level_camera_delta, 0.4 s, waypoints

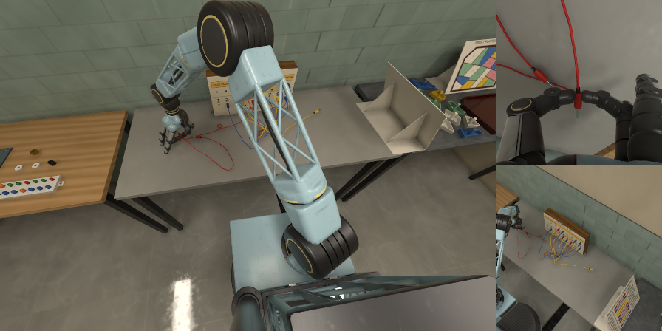R -349 717 619, -9 100 0, -73 -6 -68, 7, tips 0 -18 157, 30 106 171, 0 12 159, -30 96 176. Base. Camera 781, 0 85 53, 100 0 0

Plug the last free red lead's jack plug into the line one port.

R578433500507521488493t500511494i500498501m500481489r500498500 B500500500
